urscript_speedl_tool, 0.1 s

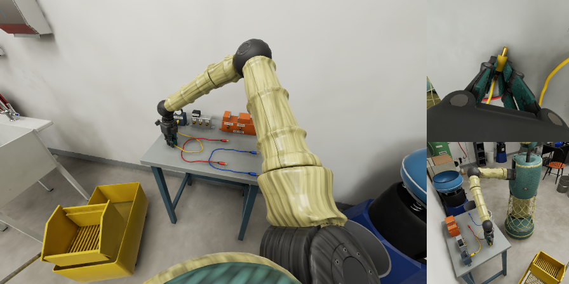R -250 606 740, -4 100 3, 59 0 81, 15. Base. Head -40 39. Camera 629, 0 63 78, 100 0 0

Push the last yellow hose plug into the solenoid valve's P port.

speedl(in_tool([-0.017, 0.035, -0.080, -0.06, 0.24, 0.49]), a=5)
rq_move(255)
set_base([0.000, 0.000, 0.00])
set_head([0.00, 0.00])
